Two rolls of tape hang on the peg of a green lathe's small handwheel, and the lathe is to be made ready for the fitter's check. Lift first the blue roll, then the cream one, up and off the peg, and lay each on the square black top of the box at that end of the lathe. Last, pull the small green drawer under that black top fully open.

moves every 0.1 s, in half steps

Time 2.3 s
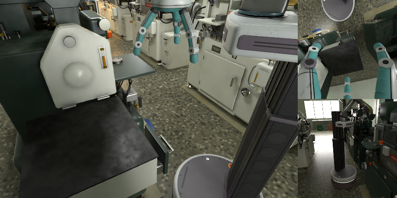C534 R508530344500600500462501408119t500431623i559534623m441534623e545438371

R501500503
Rt500497499i503502499m497502499
Rt500487494i511506494m489506494
Rt500476485i521512485m479512485
Rt500472479i524514479m476514479
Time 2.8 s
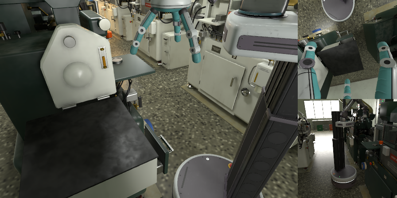C534 R508530344501600501462501408119t500420618i568540619m432540619e545438371

Rt500479481i520511480m480511480
hold
hold
hold
R501500505500502500500t500499500i501501499m499501499
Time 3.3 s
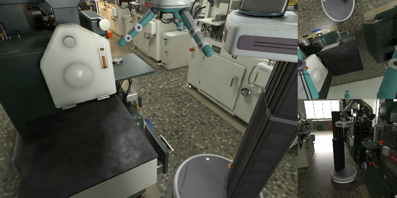C534 R508530344501600501462501408119t500399600i586550602m414550602e545438371

R501508514498514503500t500507506i491495508m509495508
R499518530494530506500t500511509i490495509m510495509
R498534552492554509500t500508506i495497505m505497505
R498546572490576510500t500508505i491495507m509495507
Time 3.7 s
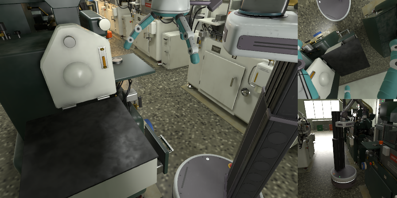C534 R508534350496600498442496418119t500409608i578545610m422545610e545437374

R496556588486592513500t500501500i498499501m502499501
R495562594483602513500t500501500
R496564597481606512500t500503502i499500500m501500500
R496562597480604514500t500502501i501501499m499501499
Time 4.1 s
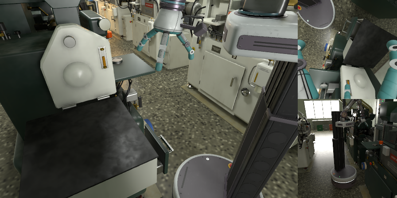C534 R507545365486599494407484468119t500411609i575543612m425543612e539439381

R495560598478604515500t500501501
R495560598477604517500
R497560597475604516500
R499558598474602517500
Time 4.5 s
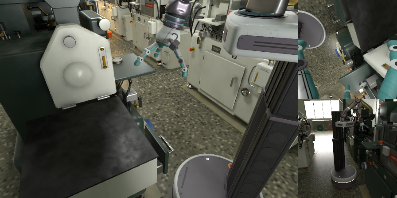C534 R505558384471596495413476544119t500413611i575544612m425544612e527448390

R502556598473602519500
R505556597471600523500
R507554596472600525500
R510552596470598529500
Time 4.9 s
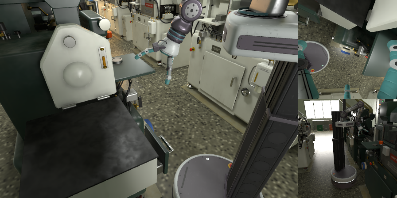C534 R505570403457590503470483594119t500413611i575544611m425544611e516465405

R514550593469596531500
R518548593469594535500
R524546592468590539500
R527544589469588542500
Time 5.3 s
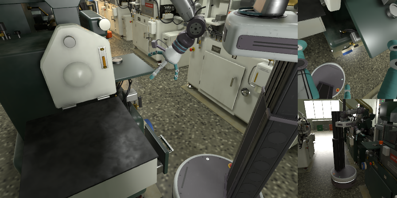C534 R508581423443580520546512588119t500413611i575544611m425544611e513486422

R532540585469586547500
R537538584471582550500
R544534580472580553500
R547532575473576556500
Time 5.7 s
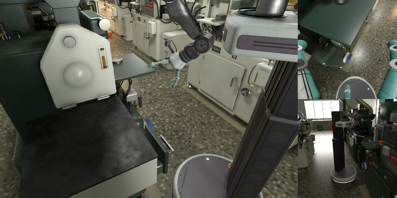C534 R514589440436565540576550541119t500413611i575544611m425544611e521507437

R546528568476568558500
R544524560481558554500
R536516546486542540500
R525512533491528527500
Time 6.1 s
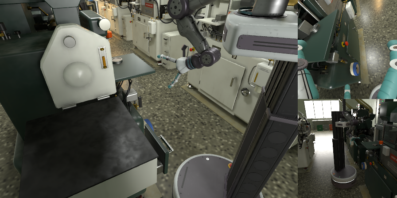C534 R522593453436549559561579501119t500413611i575544611m425544611e532522445

R513506517497514514500
hold
hold
R501500503500500500500
hold
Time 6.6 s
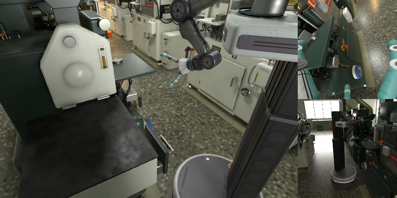C534 R524594455437546562556583495119t500413611i575544611m425544611e534525446

R502504501
R502510501e500510500
R502516501e500518500
R500524500e499524502
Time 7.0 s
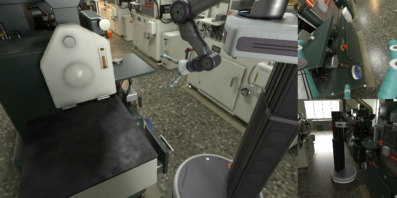C534 R524596455437546562556583495119t500413611i575544611m425544611e534527446

R500530500e500532500
R502538501e500538500
R502544501e501544498
R502550501e501548498
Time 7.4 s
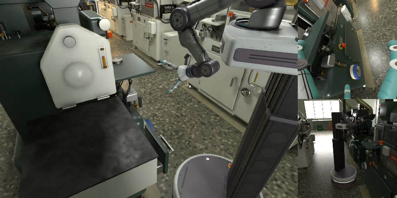C534 R524604455437546562556583496119t500413611i575544611m425544611e534534446

R502552501e501550498
R502548501e501548498
R500542500e500542500
R500540500e500540500
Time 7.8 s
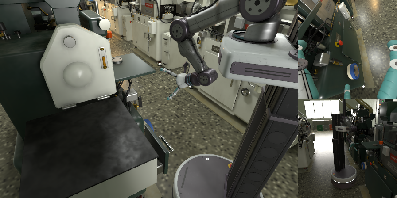C534 R524614455437546562556583496119t500413611i575544611m425544611e534544446

R502540501e500540500
R502540501e500540500
R502538501e500538500
R502536501e500538500
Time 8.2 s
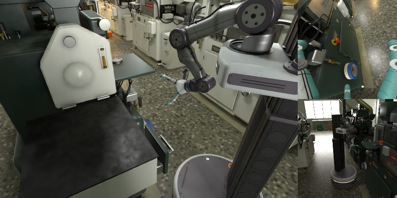C534 R524623455437546562556583496119t500413611i575544611m425544611e534553446

R502536501e500538500
R500538500e500540500
R500542500e500542500
R502542501e500544500
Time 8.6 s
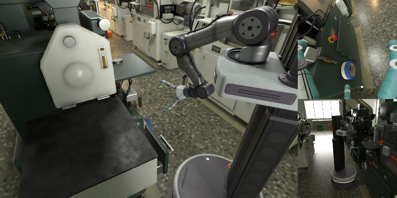C534 R524630455437546562556583496119t500413611i575544611m425544611e534561446

R502544501e500544500
R502544501e500544500
R500542500e500542500
R500540500e500540500
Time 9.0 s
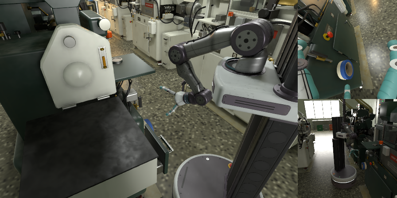C534 R524641455437546562556583496119t500413611i575544611m425544611e534571446

R502538501e500540500
R502542501e500542500
R502542501e500542500
R500540500e500540500
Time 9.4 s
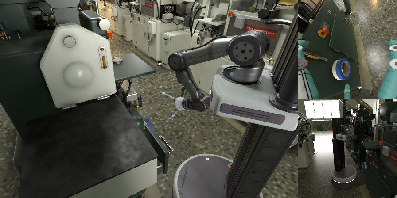C534 R524648455437546562556583496119t500413611i575544611m425544611e534579446

R500538500e500540500
R502540501e500542500
R502542501e500544500
R502544501e500544500
